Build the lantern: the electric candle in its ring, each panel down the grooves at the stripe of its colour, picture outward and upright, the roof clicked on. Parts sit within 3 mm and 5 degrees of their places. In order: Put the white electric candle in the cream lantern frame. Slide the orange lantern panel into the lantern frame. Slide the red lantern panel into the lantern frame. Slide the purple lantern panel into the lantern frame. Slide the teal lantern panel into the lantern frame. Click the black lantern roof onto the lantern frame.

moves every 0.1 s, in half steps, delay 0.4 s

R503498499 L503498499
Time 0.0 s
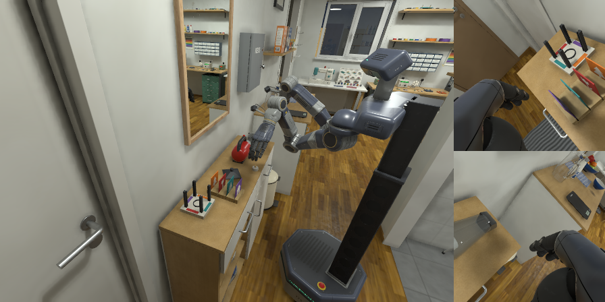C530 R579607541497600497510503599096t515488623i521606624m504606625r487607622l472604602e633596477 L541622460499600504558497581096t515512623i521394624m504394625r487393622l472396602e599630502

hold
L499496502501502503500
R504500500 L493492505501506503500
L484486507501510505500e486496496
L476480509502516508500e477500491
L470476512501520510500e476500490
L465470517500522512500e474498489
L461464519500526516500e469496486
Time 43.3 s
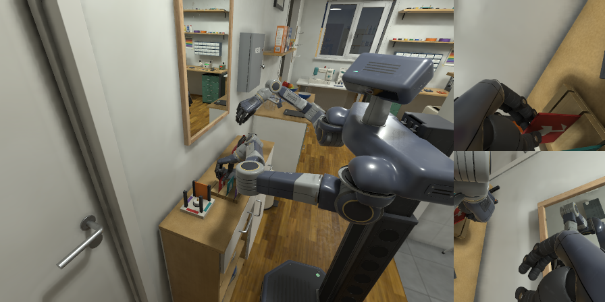C530 R525602505463590522428487432016t515531625i524562626m506562625r490540566l479539560e627595525 L501656455478591464589504454000t515461624i524446625m506447625r490460564l479461558e523603382

L474430464505536491500r500500497l500500498e476472421
L476430465506536494500l500500498
R504500498 L476434465506538494500t500494498i499503499m500504499r500499498l500499498
L476432465505538496500
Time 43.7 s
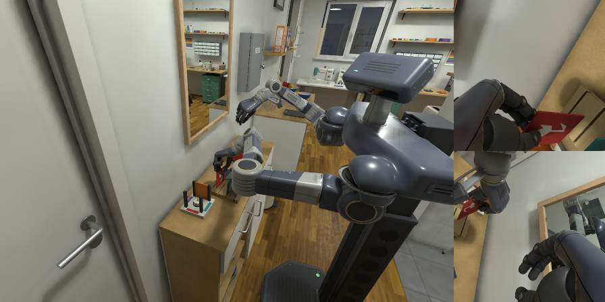C530 R525602504463590522428487432016t515531625i524562626m506562625r490540566l479539560e627594525 L497643450476593471579502439000t515461624i524446625m506447625r490460561l479460555e518596370

L477440464504536498500
L474450464504536498500r499499499l500499499e500496440
Re500494500 L474460464505538499500e503502444
L474474464504538500500e502514448
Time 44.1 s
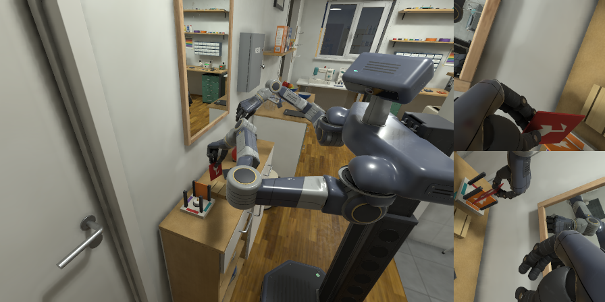C530 R525602504463590522428487432016t515531625i524562626m506562625r490540566l479539560e627595525 L491628443473594482559502419000t515461624i523446625m506447626r491459558l479459553e515591353

L476486465503538502500e506522455
L476494465503538502500
L474502464503536502500
L474510464502536504500
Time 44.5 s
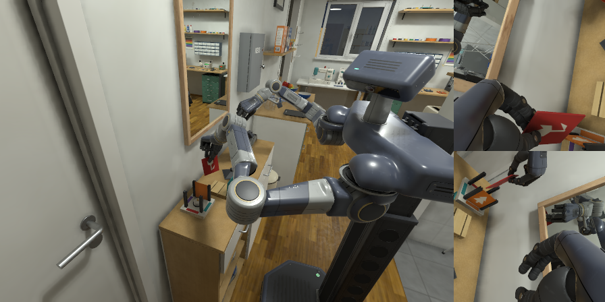C530 R525602504463590522428487432016t515531625i524562626m506562625r490540566l479539560e628594525 L484619436469595495530504405000t515461624i523446625m506447626r490458557l478458552e516592340

L476518465501538505500
L476522465500538507500
L476526465502538508500
L476526465502536508500
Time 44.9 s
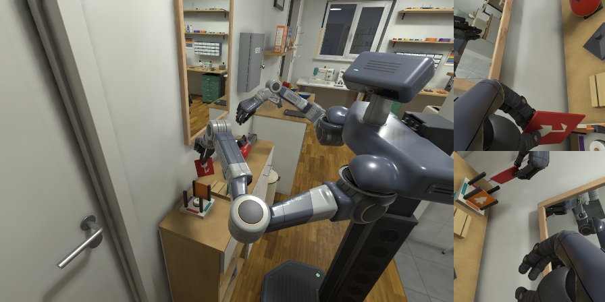C530 R525602504463590522428487432016t515531625i524562626m506562625r490540566l479539560e628594525 L478620429467594506502507400000t515461624i523446625m506447626r490458557l478458552e517599332

L479524469502534508500
L481520473499528509500e503510499
L487516479499522506500e503506499
L492514486500514504500e502506501
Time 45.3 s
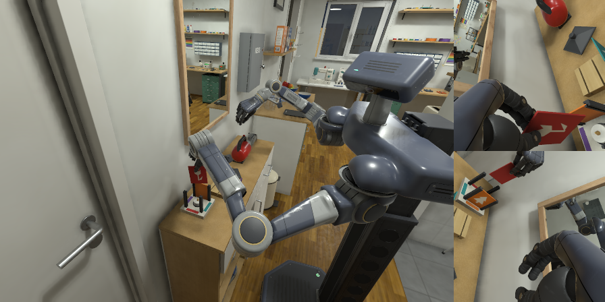C530 R525602504463590522428487432016t515531625i524562626m506562625r490540566l479539560e628594525 L473625423465592516476508403000t515461624i523446625m506447626r490458557l478458552e519607329

L497514494
L500510496
hold
L503500499
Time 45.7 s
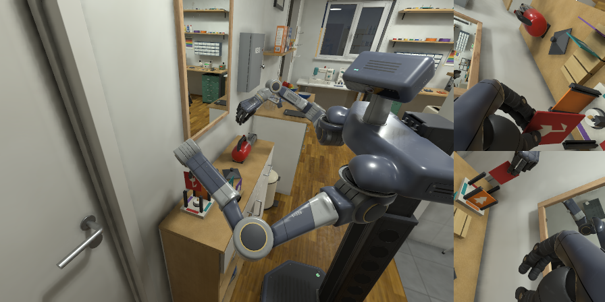C530 R525602504463590522428487432016t515531625i524562626m506562625r490540566l479539560e628594525 L469629419464591522459506409000t515461624i523446625m506447626r490458557l478458552e520609329

hold
hold
hold
L502500497499504502500
